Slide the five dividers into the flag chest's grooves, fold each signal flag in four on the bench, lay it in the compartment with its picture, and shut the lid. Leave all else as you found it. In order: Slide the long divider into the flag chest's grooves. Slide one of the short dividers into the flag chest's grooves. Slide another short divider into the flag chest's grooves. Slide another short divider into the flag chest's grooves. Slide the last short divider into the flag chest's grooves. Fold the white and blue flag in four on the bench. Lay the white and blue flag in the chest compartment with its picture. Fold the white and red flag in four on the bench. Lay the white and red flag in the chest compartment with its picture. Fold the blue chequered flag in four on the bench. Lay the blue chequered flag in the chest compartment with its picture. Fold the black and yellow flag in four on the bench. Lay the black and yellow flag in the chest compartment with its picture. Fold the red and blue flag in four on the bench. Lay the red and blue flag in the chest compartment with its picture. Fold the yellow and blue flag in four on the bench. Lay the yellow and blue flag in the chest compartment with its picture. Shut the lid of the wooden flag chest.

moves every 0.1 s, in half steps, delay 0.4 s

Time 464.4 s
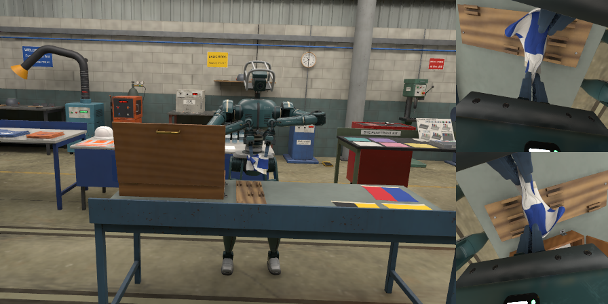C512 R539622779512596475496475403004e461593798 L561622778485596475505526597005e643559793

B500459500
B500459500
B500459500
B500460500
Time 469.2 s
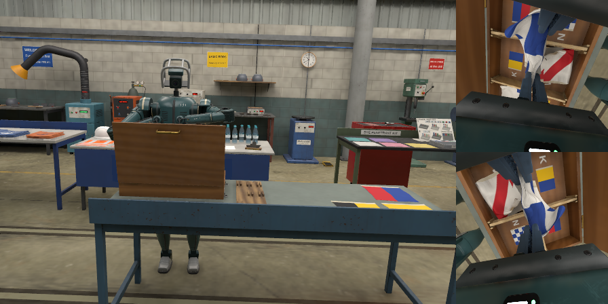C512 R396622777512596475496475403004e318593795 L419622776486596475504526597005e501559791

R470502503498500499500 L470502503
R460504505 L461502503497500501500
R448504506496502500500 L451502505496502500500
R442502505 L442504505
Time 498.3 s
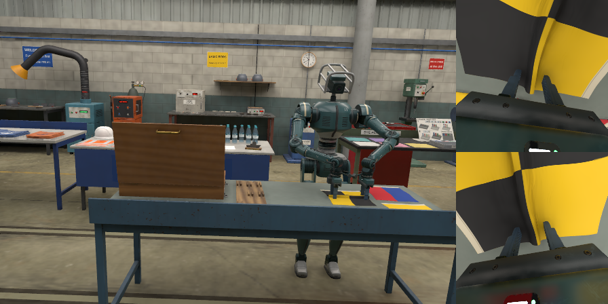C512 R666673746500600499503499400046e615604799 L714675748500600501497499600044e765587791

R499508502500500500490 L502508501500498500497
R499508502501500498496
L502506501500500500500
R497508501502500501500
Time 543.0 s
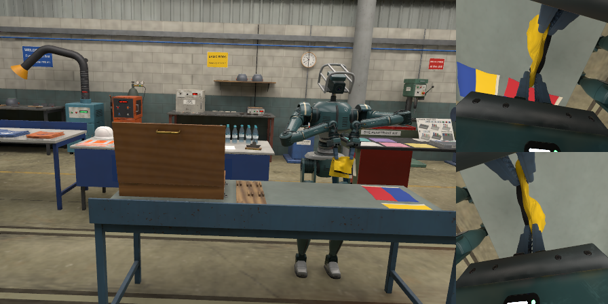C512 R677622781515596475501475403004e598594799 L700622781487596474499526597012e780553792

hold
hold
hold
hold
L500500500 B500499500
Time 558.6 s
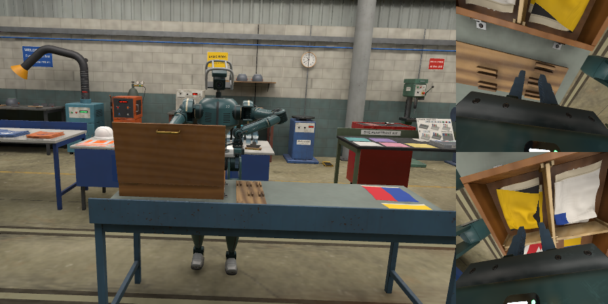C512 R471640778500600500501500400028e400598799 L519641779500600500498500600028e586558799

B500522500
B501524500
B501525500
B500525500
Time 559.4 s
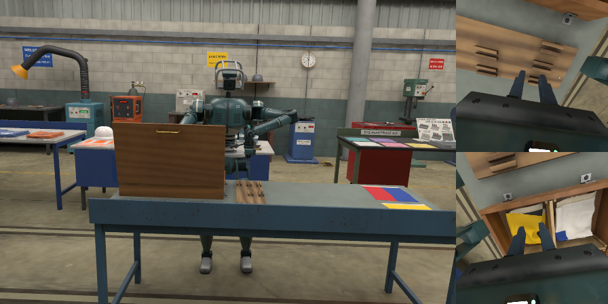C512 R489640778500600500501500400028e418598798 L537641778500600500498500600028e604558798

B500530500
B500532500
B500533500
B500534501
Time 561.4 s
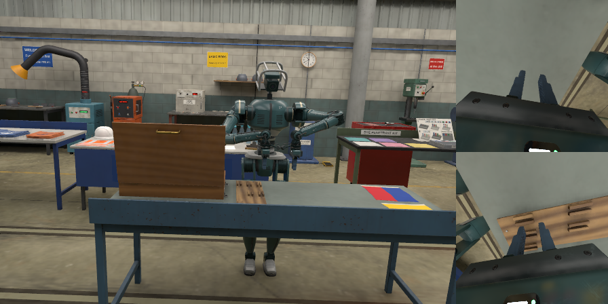C512 R564640778500600500502500400028e493598799 L612641779500600500498500600028e679558799

B500541500
B500541500
B500541500
B500541500
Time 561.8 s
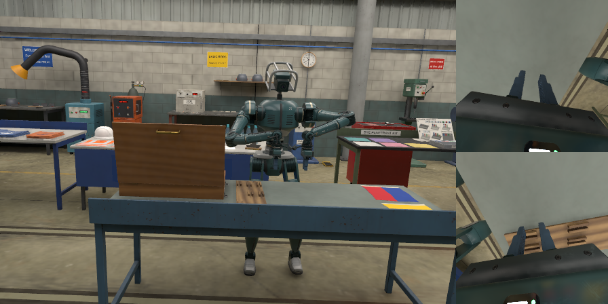C512 R582640778500600500502500400028e511598799 L630641779500600500498500600028e697558799

B500541500
B500540500
B500541501
B500541501
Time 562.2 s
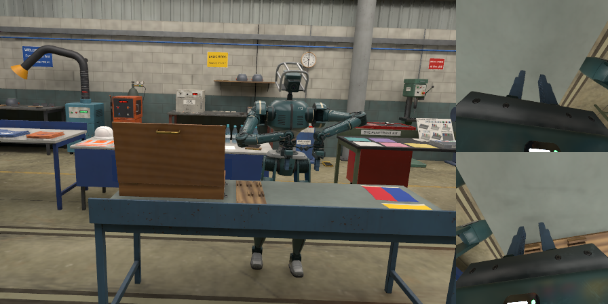C512 R600640778500600500502500400028e529598799 L648641779500600500498500600028e715558799

B501541500
B501540500
B500539500
B500538500
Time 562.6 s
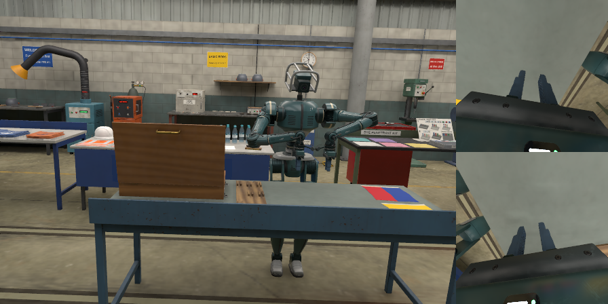C512 R620640778500600500502500400028e551598799 L669641779500600500498500600028e738558799

B500539500
B500539500
B500538500
B500537500
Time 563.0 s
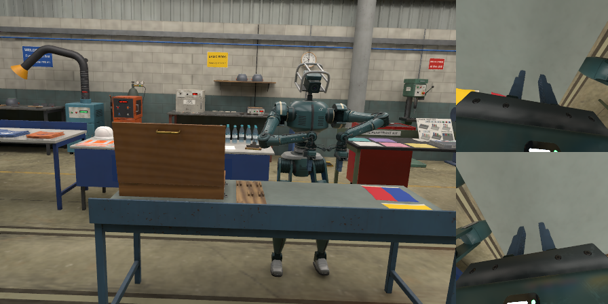C512 R636640778500600500502500400028e564598799 L684641779500600500498500600028e751558799

B500537500
B500536500
B501535500
B501534500
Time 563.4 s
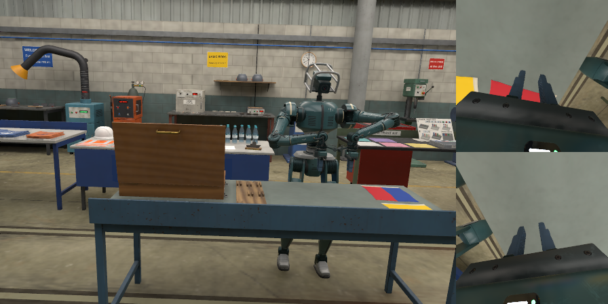C512 R652640778500600500502500400028e581598799 L701641779500600500498500600028e768558799

B500533500
B500533500
B500532500
B500532500
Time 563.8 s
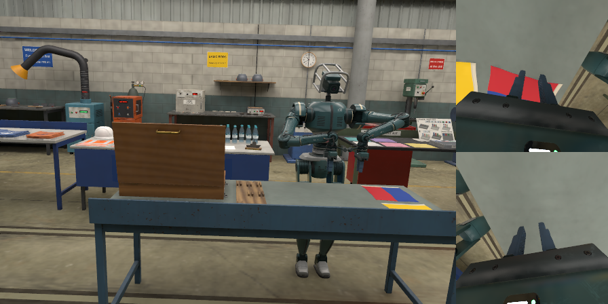C512 R668640778500600500502500400028e597598799 L717641779500600500498500600028e783558799

B500530500
B500529500
B500528500
B500527500
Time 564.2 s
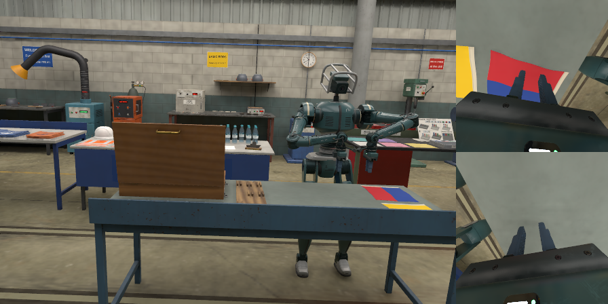C512 R683640778500600500502500400028e611598799 L731641779500600500498500600028e798558799

B500526500
B500525500
B500523500
B500522500
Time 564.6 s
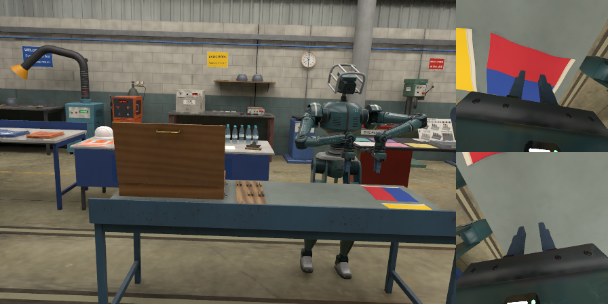C512 R697640779500600500502500400028e627598799 L745641779500600500498500600028e814558799

B500522500
B501521501
B501519501
B500517500
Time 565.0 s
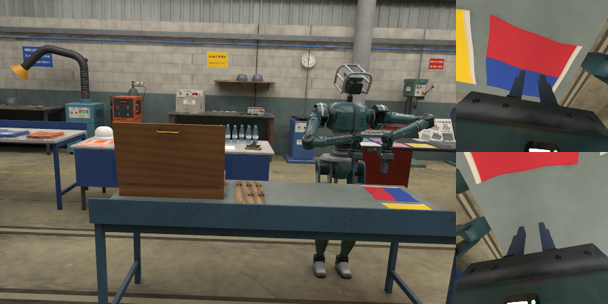C512 R706640779500600500502500400028e635598799 L755641779500600500498500600028e822558800

B500516499
B500515500
B500514500
B500513500
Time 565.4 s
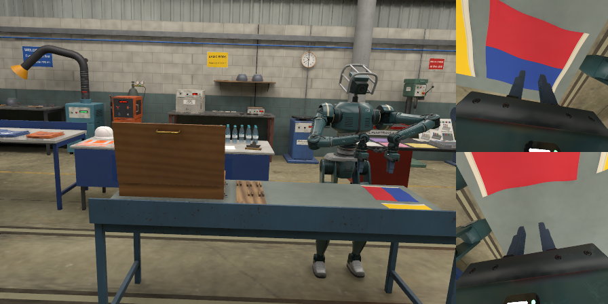C512 R716640778500600500502500400028e644598799 L764641779500600500498500600028e831558800

B500512500
B500510500
B500508500
B500507500
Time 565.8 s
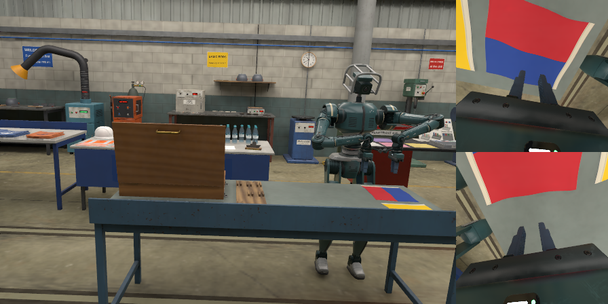C512 R722640779500600500502500400028e651598799 L771641779500600500498500600028e837558800

B500506500
B500505500
hold
B500501500
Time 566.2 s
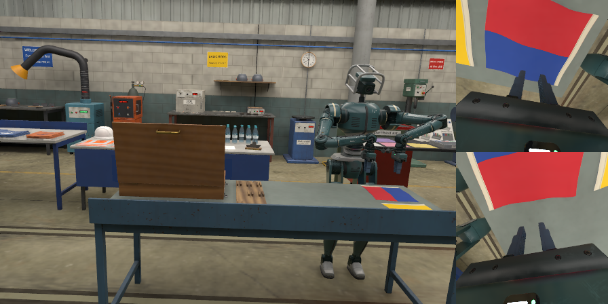C512 R727640779500600500502500400028e655598799 L775641779500600500498500600028e842558800

hold
hold
hold
R503508499500500500540 L503508499500500500540
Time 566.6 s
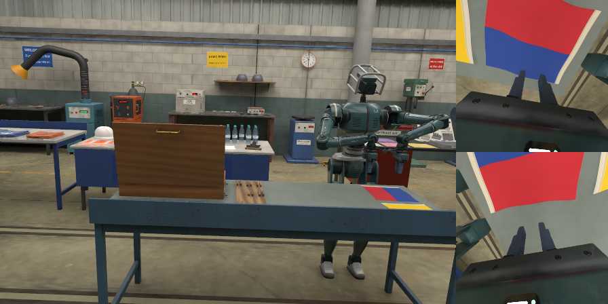C512 R729640779500600500502500400028e658598799 L777641779500600500498500600028e844558800

R507518499500500500540 L508518497500500500540
R512530499500502500540 L512530497500502500540
R513538500500502500536 L515538496500502500539
R516548499500502500500 L521548494500502500500
R519556498 L523556494500502500500
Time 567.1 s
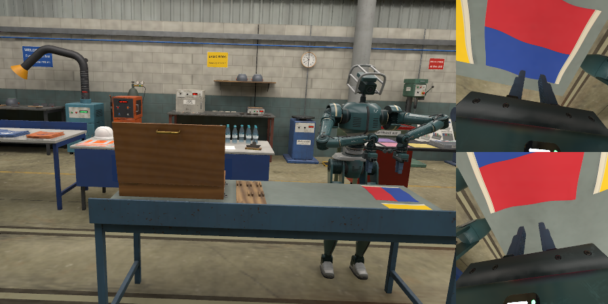C512 R729641779500600500502500400032e658598799 L777641779500600500498500600028e844558800

R521560497500502500500 L526560493500502500500
R521560499500504500500 L526560493500504500500
R521558497 L526560493e501520503
R521558499499502497500 L524558492
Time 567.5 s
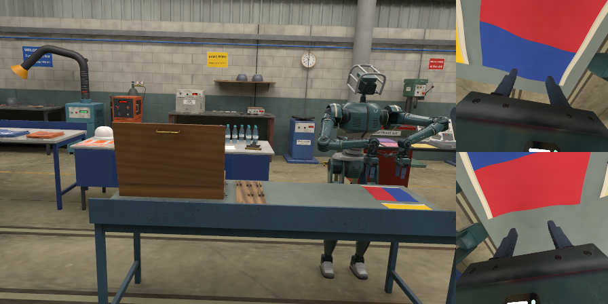C512 R732649778499600500501500400068e660601800 L781649779500600500499500600064e845562800

R519552498499502497500 L521550493500502500500
R514542498500502500500 L518542495
R512530499500502500500 L513530495498502499500
R509522500 L508522497
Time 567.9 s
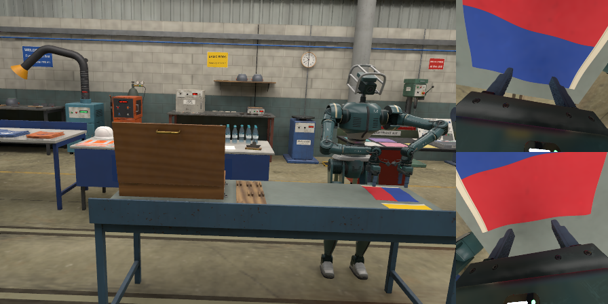C512 R736662778499600500499500400077e665606802 L786662777500600500502500600076e846568801

R504510500 L503510499
hold
R500500500 L500500500
hold
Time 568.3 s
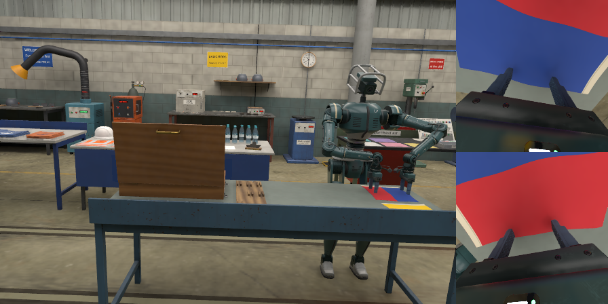C512 R740671778500600500497500400077e670610804 L791672776500600500503500600076e845573802

hold
R500502500 L500502500
R500504500 L500504500
R500506500 L500506500
R500508500 L500506500
R500508500 L500506500
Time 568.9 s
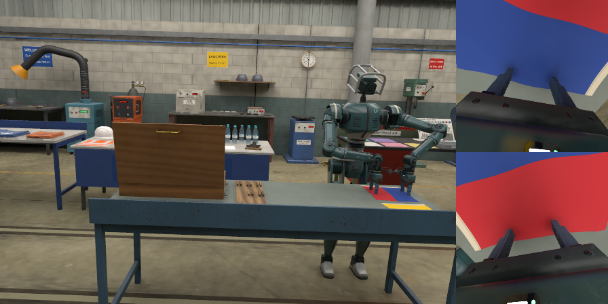C512 R740673778500600500497500400077e670610804 L791673776500600500503500600076e845573802

L500508500
hold
hold
L500506500499500502500
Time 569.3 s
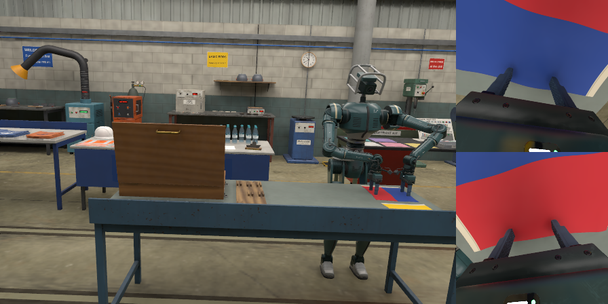C512 R740674777500600500497500400076e670610804 L791674776500600500503500600076e845574802

hold
hold
R499506502502500501490 L500506500500500500490
R499506502502500501490 L500506500500500500490
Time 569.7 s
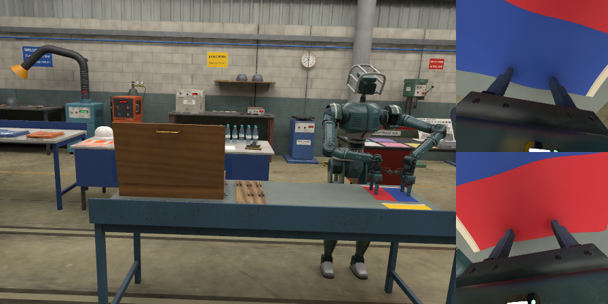C512 R740674777500600499497499400076e670610804 L791674776501600500503500600076e844574802

R500506500503500499490 L501506498497500501490
R497506501501500498490 L503506499499498502490
R497506501500500500490 L503506499500498500490
R499506502502500501490
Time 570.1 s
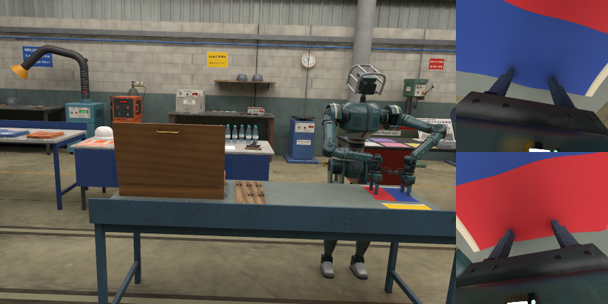C512 R740674778500600499497499400072e671610804 L791674776500600501504499600067e845574802

R500508500502500501493 L502506501500500500497
hold
hold
R497506501
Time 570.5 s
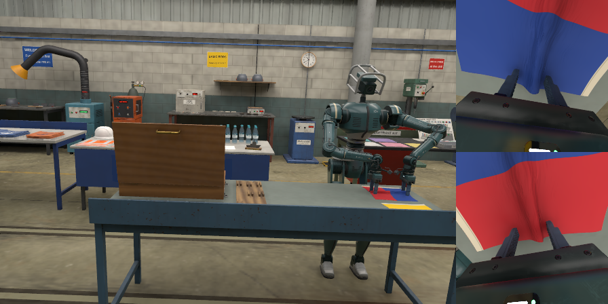C512 R740674778500600499497499400056e670610804 L791674776500600501503499600052e845574802

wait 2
R499506502502500501490 L500506500500500500490
R499506502502500501490 L500506500500500500490
R499508502500500500490 L502506501499500502490
R497508501500500500490 L502506501499500502490
R497508501502500501490 L503506499500500500491
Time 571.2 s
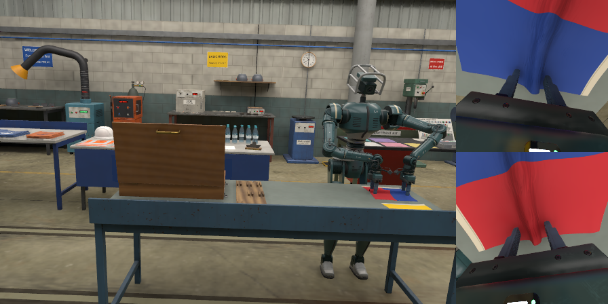C512 R740674777500600499497499400049e670610804 L791674776500600501503499600048e845574802

R498506499502500501496
hold
R497508501
hold
